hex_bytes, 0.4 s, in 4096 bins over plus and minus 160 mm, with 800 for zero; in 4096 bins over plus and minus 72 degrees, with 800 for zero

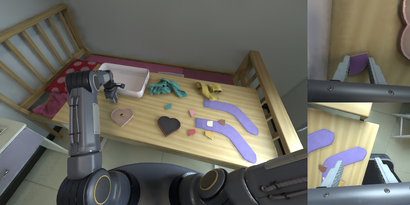R 608 484 194, 0 100 0, 7 0 -100, 63. L -286 731 582, 0 100 0, -12 0 -99, 35. Base. Camera 748, 0 80 60, 100 0 0

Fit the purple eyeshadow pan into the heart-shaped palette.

8008008008008008006E181A80B75A7FD80080EB5C800800800
